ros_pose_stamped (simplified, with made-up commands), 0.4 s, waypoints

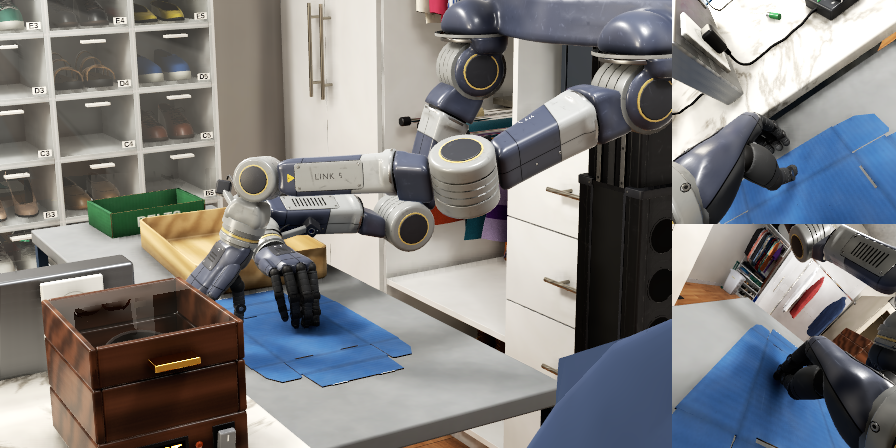R 484 -67 872, 1 49 -87, -1 87 49, 0, tips 14 53 120, 22 50 126, 4 52 124, -12 51 122, -28 53 110. L 632 -62 894, -28 -12 -95, -96 3 27, 31, tips 15 -24 124, 21 -70 125, 4 -70 126, -12 -71 121, -28 -72 109. Base. Camera 1221 1448 1466, -45 -86 -25, -88 47 -2
right_pose: {position: {x: 0.4842, y: -0.0667, z: 0.8721}, orientation: {x: -0.005, y: 0.968, z: 0.252, w: 0.005}}
right_gripper: {position: 0.0000}
right_thumb: {thumb_x: 0.0138, thumb_y: 0.0529, thumb_z: 0.1197}
right_index: {index_x: 0.0221, index_y: 0.0503, index_z: 0.1256}
right_middle: {middle_x: 0.0040, middle_y: 0.0524, middle_z: 0.1243}
right_ring: {ring_x: -0.0122, ring_y: 0.0509, ring_z: 0.1218}
right_little: {little_x: -0.0280, little_y: 0.0534, little_z: 0.1096}
left_pose: {position: {x: 0.6316, y: -0.0625, z: 0.8939}, orientation: {x: 0.694, y: -0.703, z: -0.054, w: 0.143}}
left_gripper: {position: 0.0312}
left_thumb: {thumb_x: 0.0147, thumb_y: -0.0239, thumb_z: 0.1245}
left_index: {index_x: 0.0208, index_y: -0.0702, index_z: 0.1253}
left_middle: {middle_x: 0.0041, middle_y: -0.0700, middle_z: 0.1255}
left_ring: {ring_x: -0.0120, ring_y: -0.0709, ring_z: 0.1215}
left_little: {little_x: -0.0279, little_y: -0.0724, little_z: 0.1093}
base: {forward: 0.0000, left: 0.0000, turn_left: 0.000}

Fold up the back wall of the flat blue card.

right_pose: {position: {x: 0.4834, y: -0.0649, z: 0.8573}, orientation: {x: -0.003, y: 0.970, z: 0.243, w: 0.000}}
right_thumb: {thumb_x: 0.0179, thumb_y: 0.0714, thumb_z: 0.1082}
right_index: {index_x: 0.0192, index_y: 0.0332, index_z: 0.1180}
right_middle: {middle_x: 0.0045, middle_y: 0.0431, middle_z: 0.1212}
right_ring: {ring_x: -0.0122, ring_y: 0.0512, ring_z: 0.1218}
right_little: {little_x: -0.0280, little_y: 0.0533, little_z: 0.1096}
left_pose: {position: {x: 0.6343, y: -0.0616, z: 0.8922}, orientation: {x: 0.695, y: -0.703, z: -0.055, w: 0.143}}
left_gripper: {position: 0.0316}
left_thumb: {thumb_x: 0.0148, thumb_y: -0.0236, thumb_z: 0.1245}
left_index: {index_x: 0.0208, index_y: -0.0705, index_z: 0.1255}
left_middle: {middle_x: 0.0041, middle_y: -0.0701, middle_z: 0.1256}
left_ring: {ring_x: -0.0120, ring_y: -0.0708, ring_z: 0.1215}
left_little: {little_x: -0.0278, little_y: -0.0722, little_z: 0.1093}
base: {forward: 0.0000, left: -0.0001, turn_left: 0.000}
